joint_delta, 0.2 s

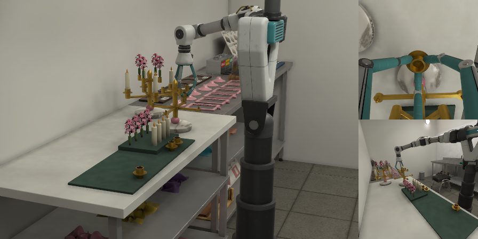R joints 94 68 -114 52 -76 75 13, 538 -624 145, 0 0 -100, -86 50 0, 24, tips 0 -19 199, 15 9 199, -16 9 199. Torso joints 486. Base. Camera -466 1800 728, 38 -89 -26, -92 -39 0

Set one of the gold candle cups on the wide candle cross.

R493499500498502494499485t500509498i487492495m513493496 B500500500
